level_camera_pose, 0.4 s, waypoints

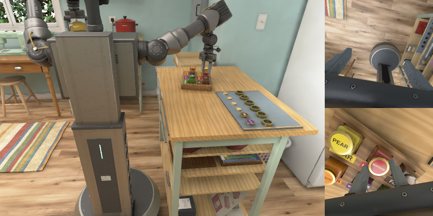R 303 455 1340, 0 100 0, 63 0 -77, 43. L -548 209 1401, 0 100 0, 100 0 6, 110. Base. Camera 1390, 0 49 87, 100 -1 0
R576614585500600500563500423043 L363552600500600500600500506110 B500500500

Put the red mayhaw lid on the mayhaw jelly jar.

R576614585500600500563500423057
